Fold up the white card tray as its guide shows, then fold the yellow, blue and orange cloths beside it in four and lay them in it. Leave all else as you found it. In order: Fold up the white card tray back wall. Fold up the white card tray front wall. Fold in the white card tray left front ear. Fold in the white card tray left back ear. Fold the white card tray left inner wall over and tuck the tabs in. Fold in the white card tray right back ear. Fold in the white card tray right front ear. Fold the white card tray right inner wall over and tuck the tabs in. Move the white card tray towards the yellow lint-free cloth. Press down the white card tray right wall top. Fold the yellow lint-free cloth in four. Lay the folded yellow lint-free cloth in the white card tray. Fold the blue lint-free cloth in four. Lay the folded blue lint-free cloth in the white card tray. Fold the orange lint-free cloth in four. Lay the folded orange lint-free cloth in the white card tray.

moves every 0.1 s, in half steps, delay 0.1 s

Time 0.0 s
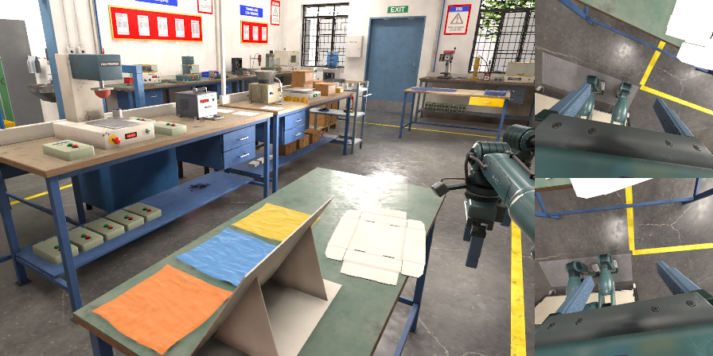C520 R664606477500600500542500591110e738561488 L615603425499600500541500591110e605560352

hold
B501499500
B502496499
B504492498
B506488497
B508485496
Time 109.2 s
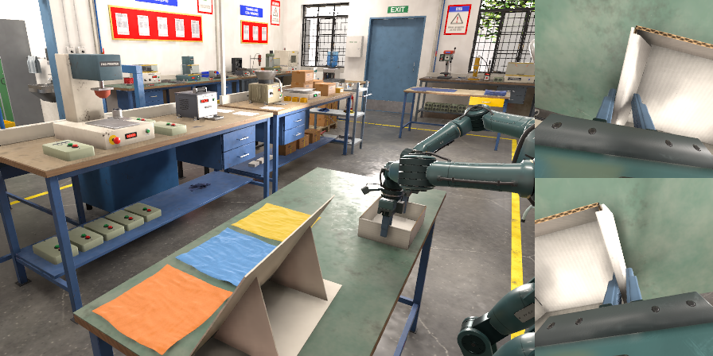C520 R637648574500600500555499584009e701557591 L603646524494599490554512583029e595568459

L499502498505500495500
L499500496505500497493
L497500495505500497500
L497500497503500497493
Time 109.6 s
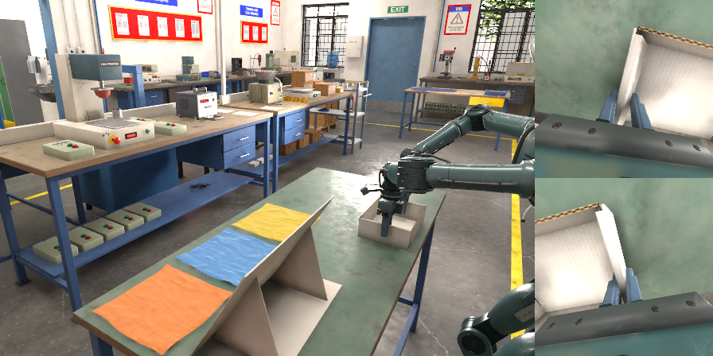C520 R636648574500600500554500584009e701557591 L603646524497600496554505584022e593569456

L497498497503500497500
L499500498502500499493
L499500498502500499500
hold
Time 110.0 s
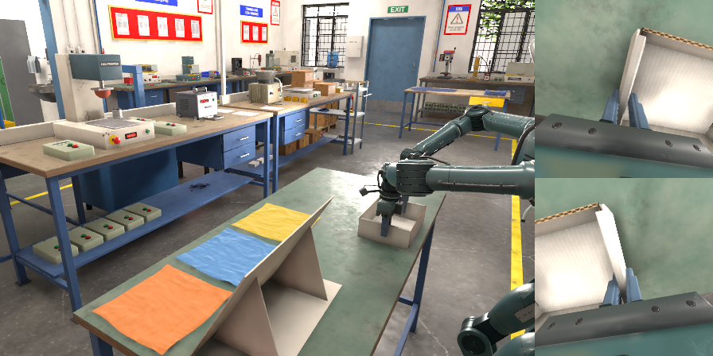C520 R636648573500600500554500584009e701557591 L603645523500600500554500584017e591569453

L500500500500500500493
hold
L500502500
hold
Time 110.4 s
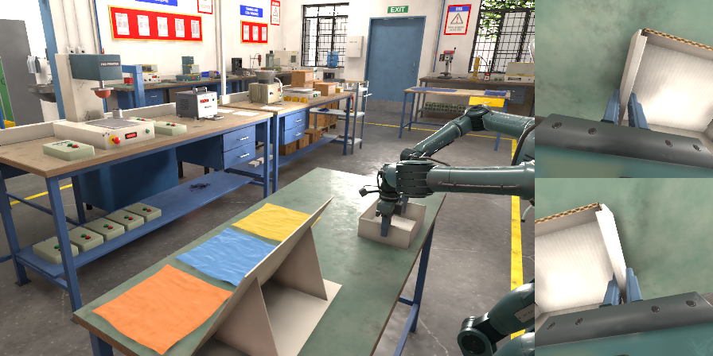C520 R636648573500600500554500584009e701557591 L603645523501600502554498584015e591569451

hold
L500502500493500504500
L500502500485500508500
L500502500482500512500
L501504498482500512500
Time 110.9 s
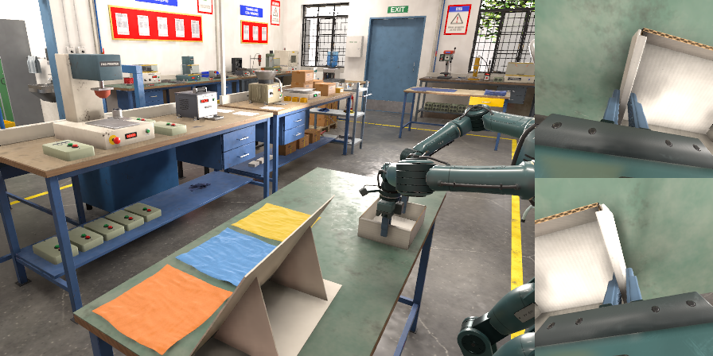C520 R636648573500600500555500584009e701557591 L603645523499600499554502584016e591569453

L501506498485500508504
hold
L500506500495500503504
L500504500500500500500
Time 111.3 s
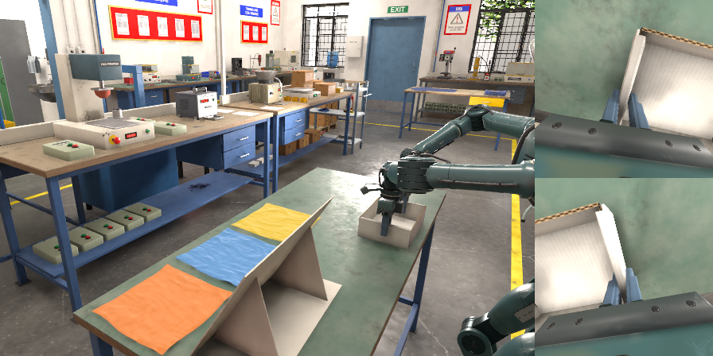C520 R636648573500600500555500584009e701557591 L603645523496600494554507584017e593568456

L500502500503500497500
L502502501505500495504
L501502502507500496504
L501502502507500496504
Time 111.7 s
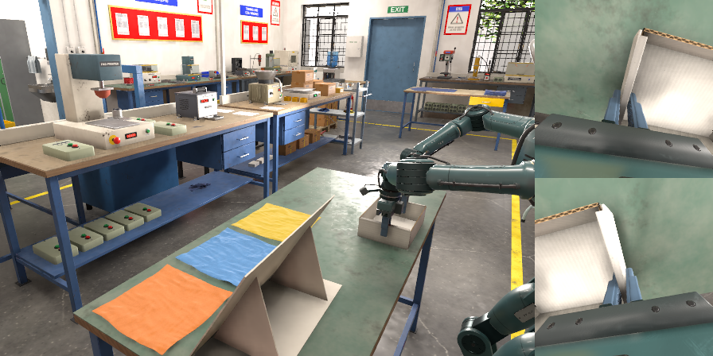C520 R636648574500600500555500584009e701557591 L603645523498600498554503584013e592569454

L501500502505500497504
L501500502502500499504
hold
hold
L503500505502500499504
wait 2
L501504502500500500500
L501510502
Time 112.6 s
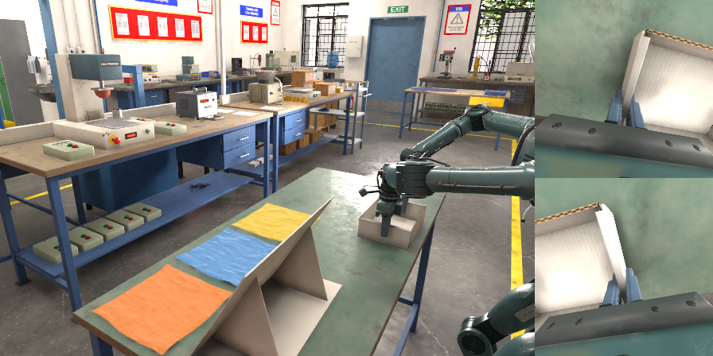C520 R636648574500600500555500584009e701557591 L602645523500600500554500584009e591570452

L501516502500500500500
L501520502500500500500
L501526502
L501528502500500500500
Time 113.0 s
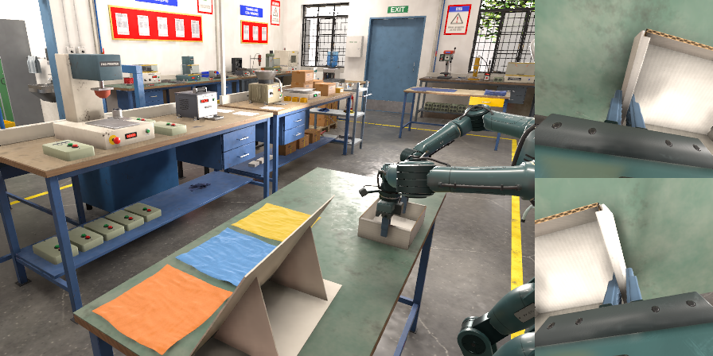C520 R636648574500600500555500584009e701557591 L602646523500600500554500584009e591570452

L501530502
L501532502e506510510
L501532502498500499500
hold
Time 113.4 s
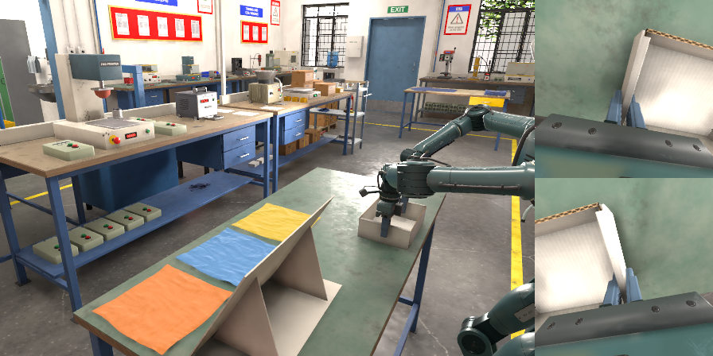C520 R637648574500600500555500584009e700557591 L602646523499600500554501584010e591570453

hold
R499504498500500500510 L501522502501500498500
R499502498500500500525 L501516502
L501508502
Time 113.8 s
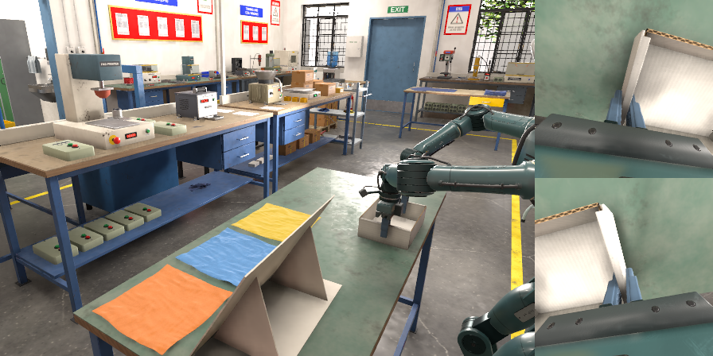C520 R637648573500600500555500584012e700557591 L602646523499600499554501584009e591569453

R499494504500500500515 L501504502501500498500
R499472502 L502502501
R500446500500500500494
R500434500
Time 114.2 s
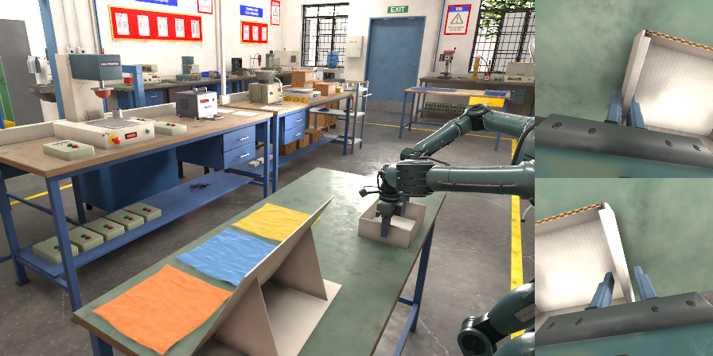C520 R636646573501600500555499584036e701556591 L602646523499600500554500584009e591569453

R502440501
R500464500e508478500
R500488500
hold
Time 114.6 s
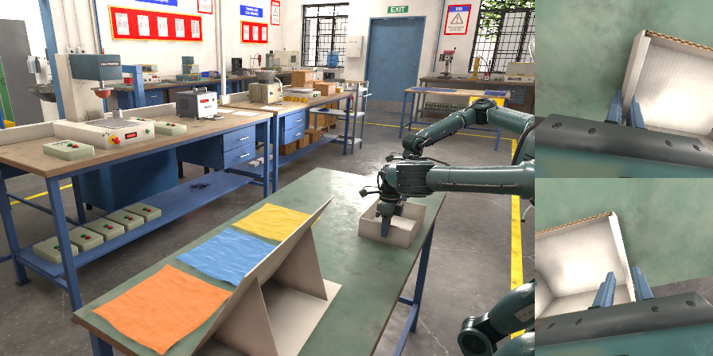C520 R636634573500600500555500584030e704551591 L603646523500600500554500584009e591569453

hold
hold
hold
R504504516
R509508527
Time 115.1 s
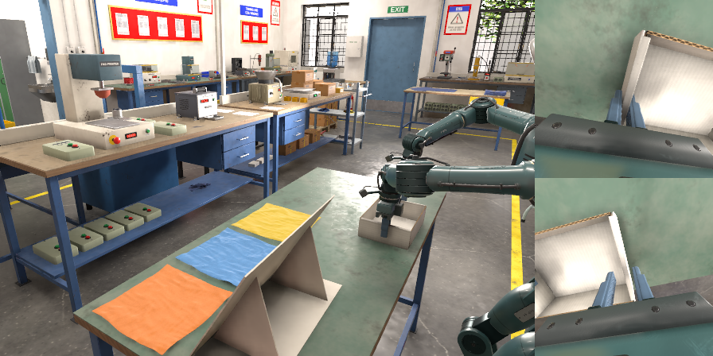C520 R636634573500600500555499584030e704551591 L603646523500600500554500584009e591569453

R508512523
R504512509
R499512502
R500512500
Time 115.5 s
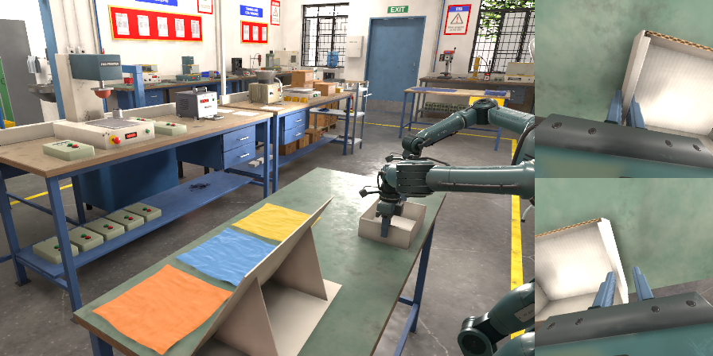C520 R638636577500600500555500584030e706552592 L603646523500600500554500584009e591569452

hold
R500508500
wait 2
R500512500
R500516500
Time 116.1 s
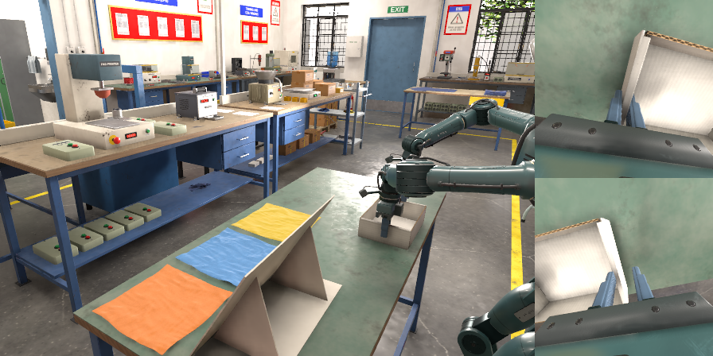C520 R638636577500600500555500584030e706552592 L603646523500600500554500584009e591569453

R500522500
R501524502
R501524502
hold
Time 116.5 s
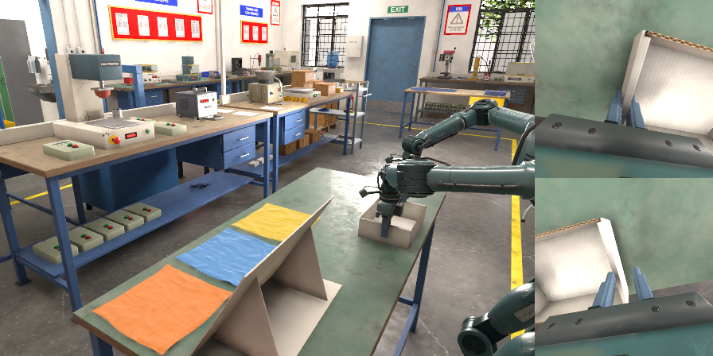C520 R638637577500600500555500584030e706553592 L603646523500600500554500584009e591570453

hold
R505496505501504498500
R507470510501508498505
R512448518502516501500
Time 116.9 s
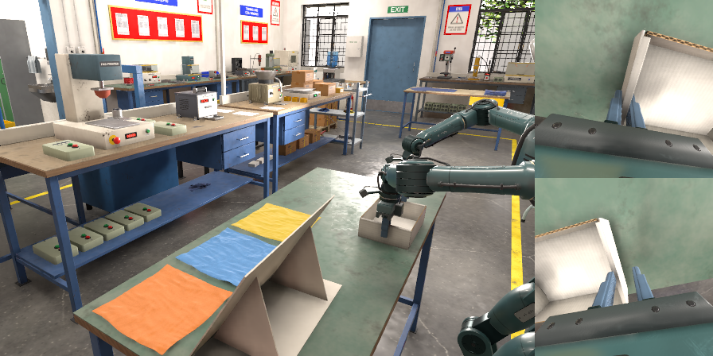C520 R638636578500600499556500583030e706552592 L603646523500600500554500584009e591569453

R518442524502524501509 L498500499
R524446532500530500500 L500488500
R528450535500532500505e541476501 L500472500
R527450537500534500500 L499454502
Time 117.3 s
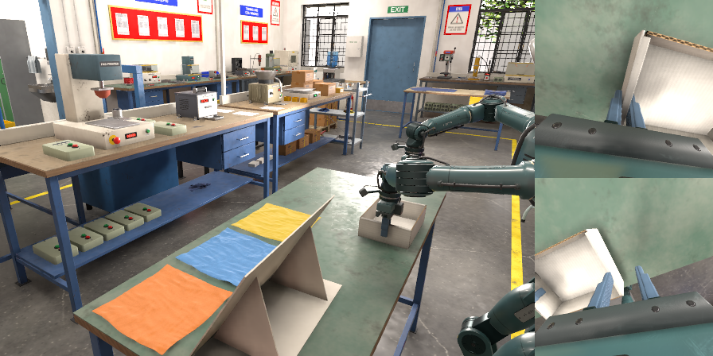C520 R642624584500600500570500571044e713549593 L603645523500600500555500584009e591569452

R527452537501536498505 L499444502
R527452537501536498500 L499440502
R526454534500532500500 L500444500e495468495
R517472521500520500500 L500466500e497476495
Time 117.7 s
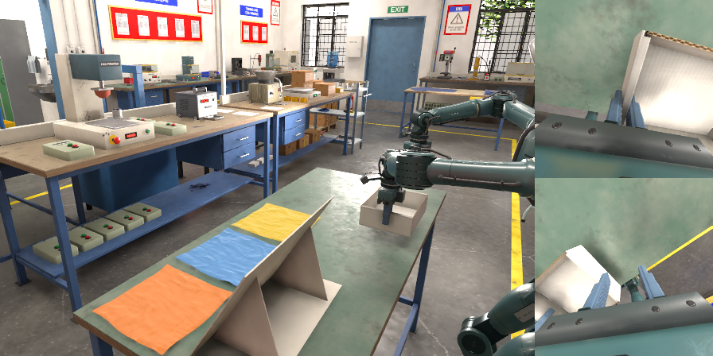C520 R648613591500600500586500551050e721545592 L603633523500600500554500584009e590564451

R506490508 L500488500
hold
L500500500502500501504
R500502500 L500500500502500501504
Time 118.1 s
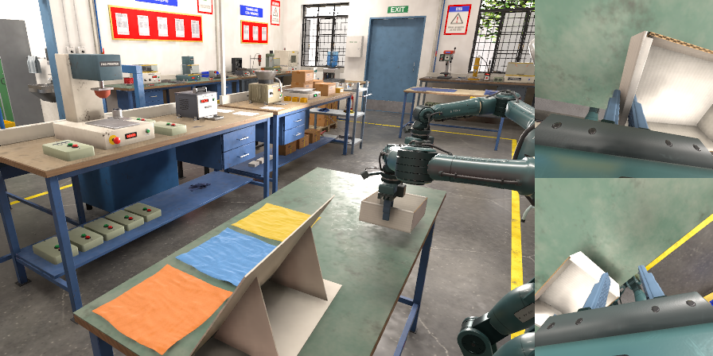C520 R650611593500600500589500545050e724545592 L602630523500600500554500584016e590561451

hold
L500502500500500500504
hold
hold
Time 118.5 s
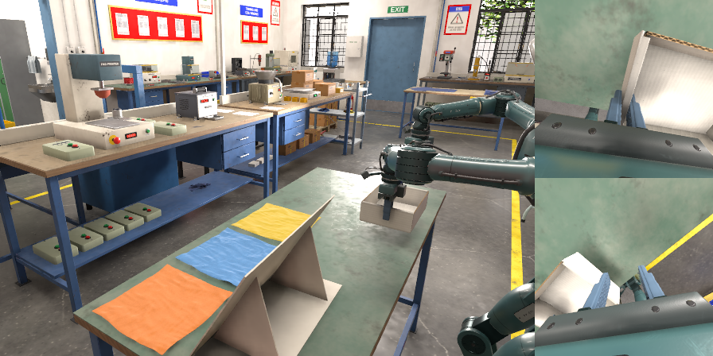C520 R650611593500600500589500545050e724545592 L603630523500600500555500584009e590561451

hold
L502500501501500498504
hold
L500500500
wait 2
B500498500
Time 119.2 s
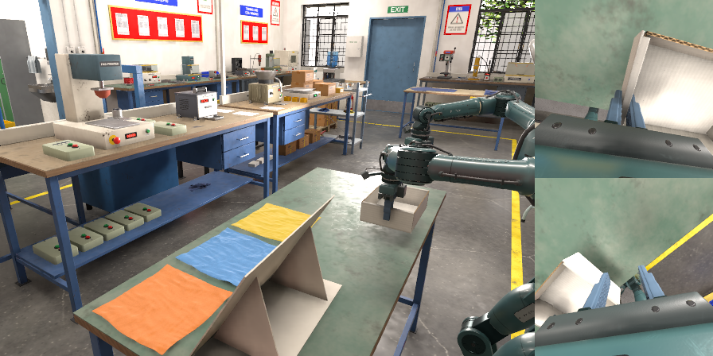C520 R650611593500600500589500545050e724545592 L603630523500600500555500584009e590561451

B500496500
B500493500
B499491500
B499489500
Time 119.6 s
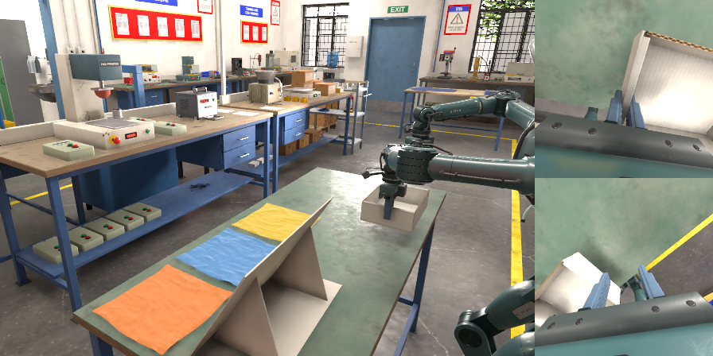C520 R651611595500600500589500545050e725545594 L604630525500600500555500584009e590561452

B499487501
B499485501
B499483500
B499481500
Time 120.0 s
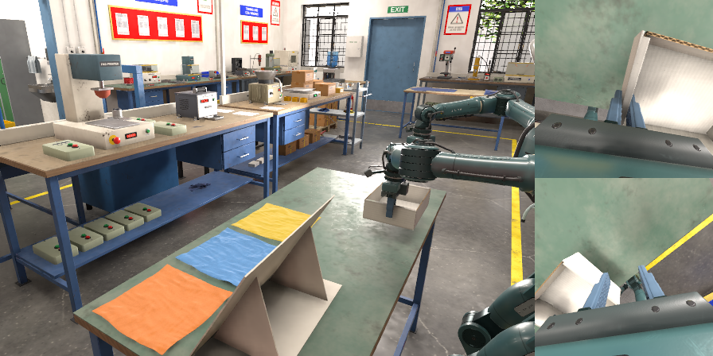C520 R654611599500600500589500546050e728545598 L607630529500600500554500584009e594561456

B499479501
B499477501
B498475500
B498473500
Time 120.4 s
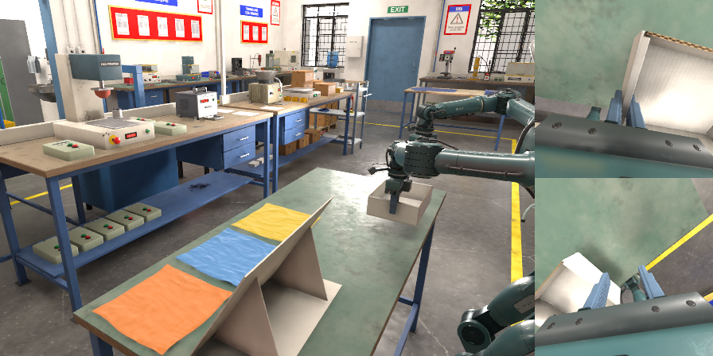C520 R659611607500600500589500546050e733545605 L613630537500600500554500584009e599561463

B498471501
B498470501
B498469501
B498468501
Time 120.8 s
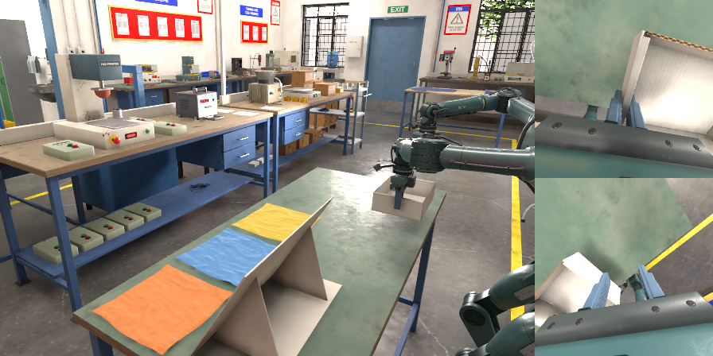C520 R666611617500600500589500546050e740545615 L620630547500600500554500584009e606561473

B498466501
B498464501
B498463501
B498463501
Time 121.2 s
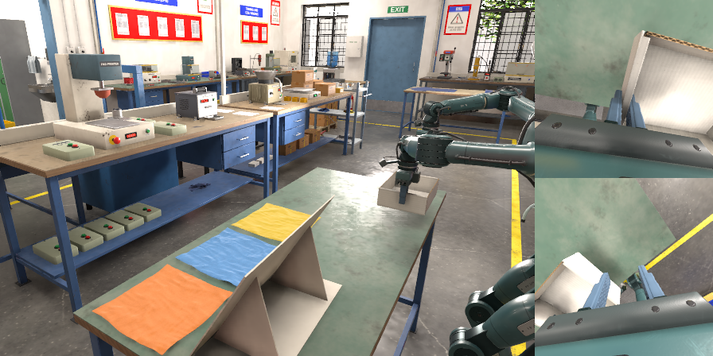C520 R675611629500600500589500546050e748545627 L628630558500600500554500584009e615561485

B498462501
B498461501
B497460501
B497460501
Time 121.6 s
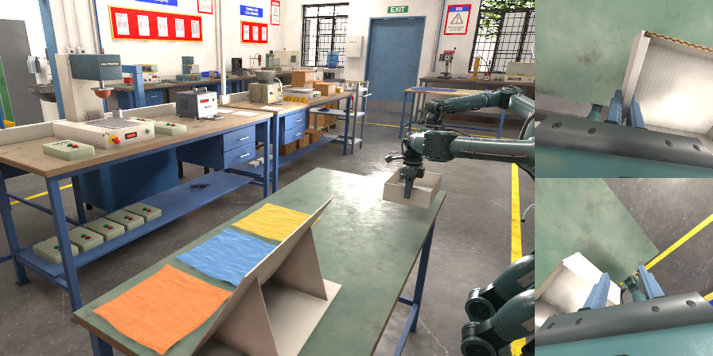C520 R684611642500600500589500546050e757545640 L638630572500600500554500584009e624561498

B498459501
B498459501
B497459501
B497459501
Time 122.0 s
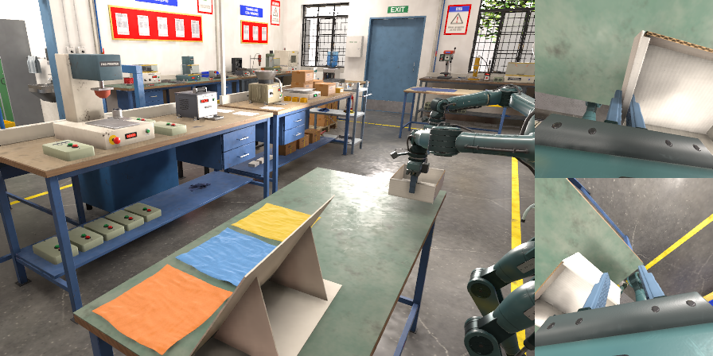C520 R693611657500600500588500547050e767545655 L648631586500600500553500585009e634561512

B498459501
B498459501
B497459501
B497460501
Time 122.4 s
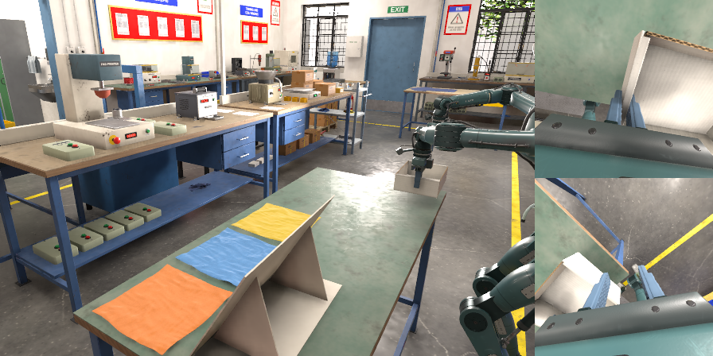C520 R703611671500600500588500547050e776545669 L658631600500600500553500585009e644561526

B498461501
B498461501
B498461501
B498463501
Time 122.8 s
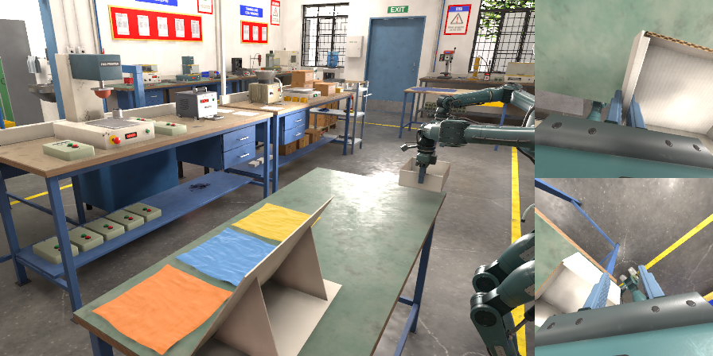C520 R712611685500600500588500547050e786545683 L667631614500600500553500585009e654561539

B498464501
B497465501
B497466501
B498467500
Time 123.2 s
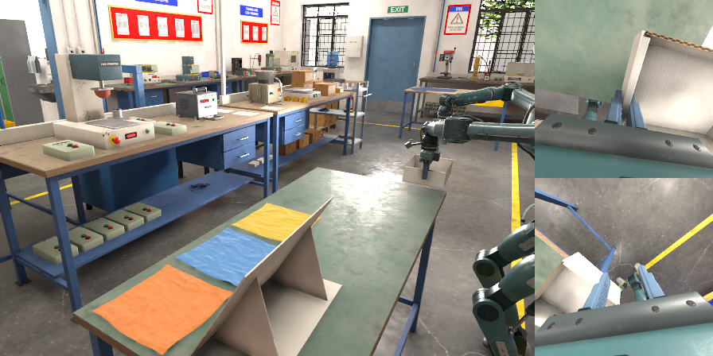C520 R721611697500600500588500548050e794545696 L676630626500600500553500585009e663561552

B499469500
B499470501
B498472501
B498474501
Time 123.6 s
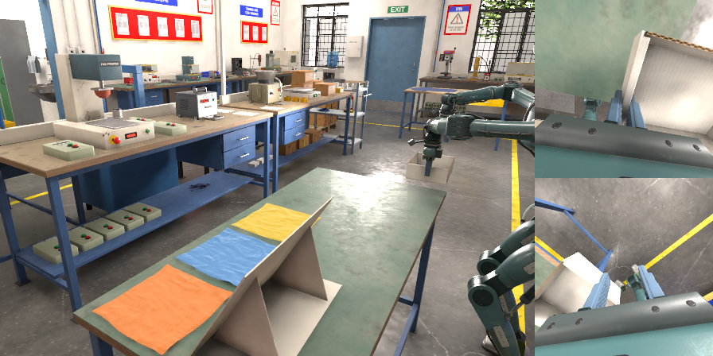C520 R728611708500600500588500548050e802545708 L683630637500600500552500585009e671561563

B498476500
B499477500
B499479501
B499481501
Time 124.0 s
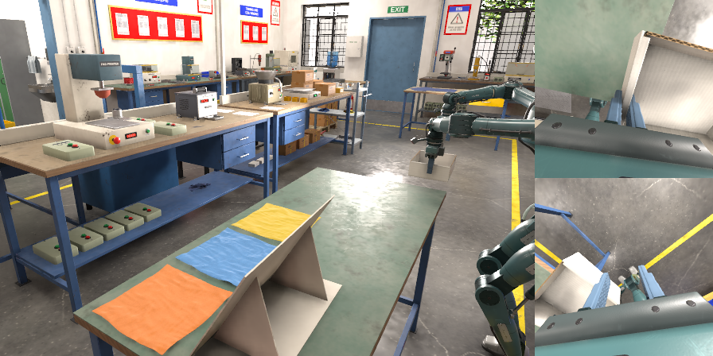C520 R734611716500600500588500548050e808545716 L689630645500600500552500585009e677561572

B499484500
B499486500
B499487501
B499489501
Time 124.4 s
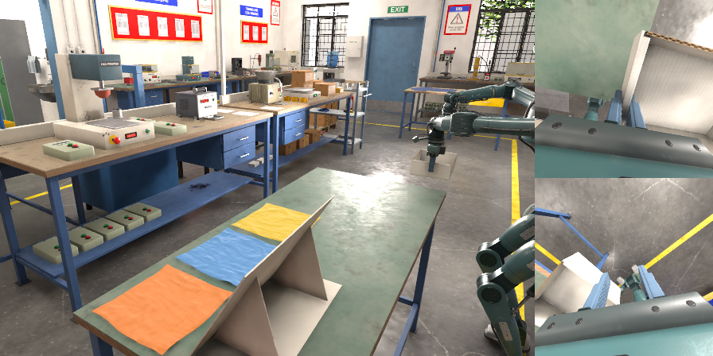C520 R738611722500600500588500548050e812545723 L693630651500600500552500585009e681561578

B499492500
B500494500
B500496500
R500500500
